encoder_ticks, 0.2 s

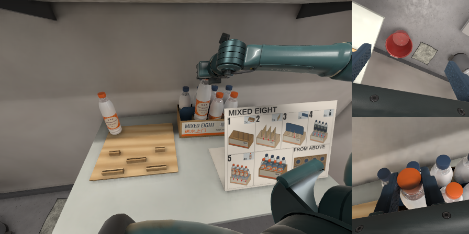R joints 127 64 -118 120 -128 71 80, 543 -330 308, 78 -25 -57, -30 -95 0, 31. L joints 30 115 -5 121 123 -100 26, 272 396 329, 0 0 -100, 0 100 0, 110. Torso joints 395. Base. Head -21 39. Camera 110 -31 514, 73 -28 -63, -36 -93 0
3495,2776,701,3408,594,2857,2953,31,2394,3361,1986,3425,3450,908,2344,110,395,0,0,2048,1807,2489

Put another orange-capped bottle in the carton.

3463,2779,671,3422,542,2836,2997,0,2398,3361,1982,3427,3449,908,2343,110,396,0,0,2048,1807,2489
